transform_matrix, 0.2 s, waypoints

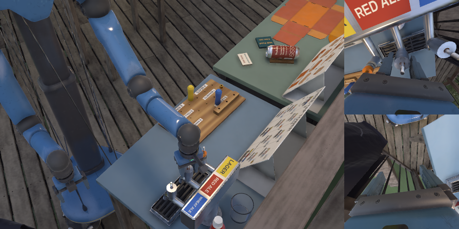R 478 -165 150, 0 0 -100, 0 100 0, 94. L 690 232 232, 0 -1 -100, -20 -98 1, 44. Base. Camera 1244 -154 1341, -56 33 -76, 54 84 -4
right matrix: -1.000 0.000 0.000 0.478 0.000 1.000 0.000 -0.165 0.000 0.000 -1.000 0.150; gripper: 0.094
left matrix: 0.980 -0.201 -0.002 0.690 -0.201 -0.980 -0.006 0.232 -0.001 0.006 -1.000 0.232; gripper: 0.044
base: 0.000 0.000 0.000

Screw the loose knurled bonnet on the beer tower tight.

left matrix: 0.983 -0.182 -0.002 0.690 -0.182 -0.983 -0.006 0.232 -0.001 0.006 -1.000 0.233; gripper: 0.004
